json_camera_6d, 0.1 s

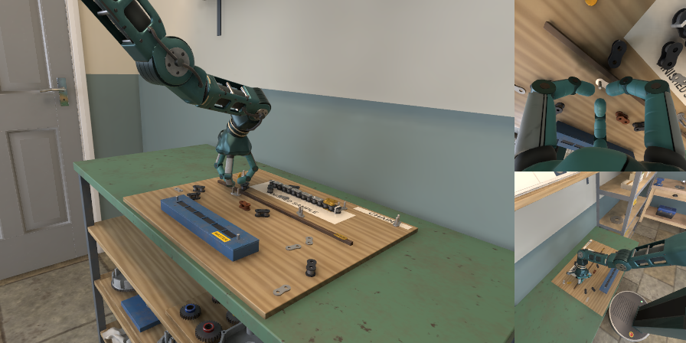R -67 38 985, -3 95 30, 77 21 -60, 20, tips 0 -18 136, 16 9 136, -16 9 136. Base. Camera 368, 3 -95 -30
{"arm": {"position": [-0.067, 0.038, 0.985], "rotation": [0.639, -0.208, 0.740, 0.768, 0.212, -0.604], "gripper": 0.020, "thumb": [0.000, -0.018, 0.136], "index": [0.016, 0.009, 0.136], "middle": [-0.016, 0.009, 0.136]}, "base": [0.000, 0.000, 0.000]}

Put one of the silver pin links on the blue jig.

{"arm": {"position": [-0.067, 0.045, 0.987], "rotation": [0.639, -0.208, 0.741, 0.769, 0.212, -0.603], "gripper": 0.017, "thumb": [0.000, -0.016, 0.135], "index": [0.013, 0.007, 0.134], "middle": [-0.013, 0.007, 0.134]}, "base": [0.000, 0.000, 0.000]}
